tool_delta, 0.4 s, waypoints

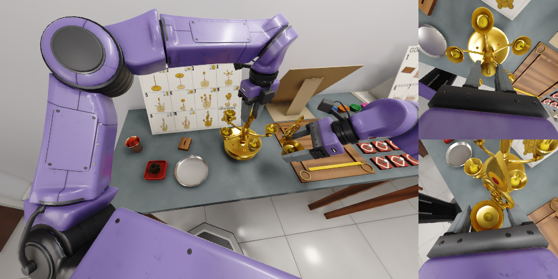R 248 361 253, -61 76 19, 31 1 95, 75. L 135 315 349, 0 100 0, 92 0 39, 33. Base. Head 18 52. Camera 497, 0 79 62, 100 0 0

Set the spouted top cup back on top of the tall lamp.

R522535447490500511490 L501501501500500623469 B500500500 E501499
